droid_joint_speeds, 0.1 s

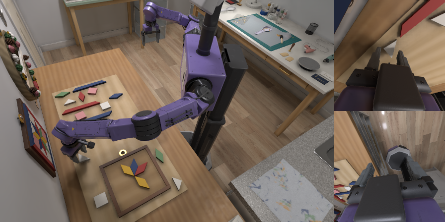R joints 143 104 58 133 36 146 -144, 330 -390 187, 0 0 -100, -88 -47 0, 94. L joints 110 44 44 65 -39 -82 13, 602 409 56, 0 0 -100, -35 -94 0, 47. Torso joints 751. Base. Camera 247 828 934, -4 -64 -77, -100 -2 7

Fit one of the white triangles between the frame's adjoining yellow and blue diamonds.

[0.00, 0.00, 0.02, 0.01, 0.00, 0.02, -0.01, 0.00, -0.18, 0.03, 0.07, -0.01, -0.13, 0.14, -0.04, 0.49, -0.003, 0.000, 0.000, 0.00]
